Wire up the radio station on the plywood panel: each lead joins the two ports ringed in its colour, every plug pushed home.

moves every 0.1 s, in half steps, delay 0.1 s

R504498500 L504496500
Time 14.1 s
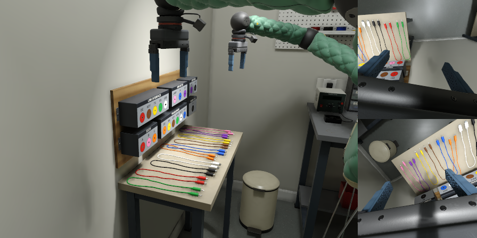C518 R571539571500600500439500421110e683502628 L495530432500600500439500421110e559484323

R513494500501498502500 L517496512501502502500
R527492501502496504500 L535496532501504502500
R545486501502494504500 L559494556504506503500
R560482501503492505500 L580492577504508505500
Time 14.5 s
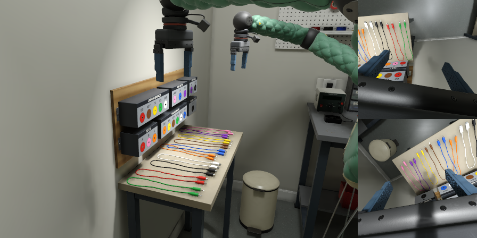C518 R574539571499600501440500420110e685502629 L499530437499600501437500422110e559482324

R568480499503490507500 L592494587505510506500
R570480498503490507500e553504510 L596494592507510506500
R570482498504490505500e554500508 L594494593507510506500
R570480498504490505500 L594496593507510506500
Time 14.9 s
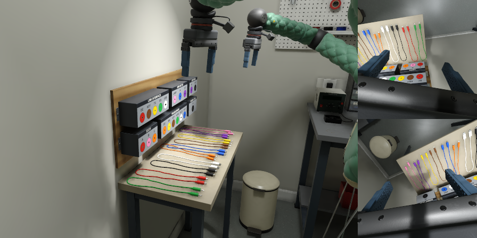C518 R588535571494600503446499416110e697503631 L518529456495600505432500427110e560473331

R570480498503490507500 L595496594506510504500
R570480498503490507500 L595494594506512504500
R570482498503490507500 L597494594507512506500
R568482499504490505500e559508503 L593494589507510506500e496452581
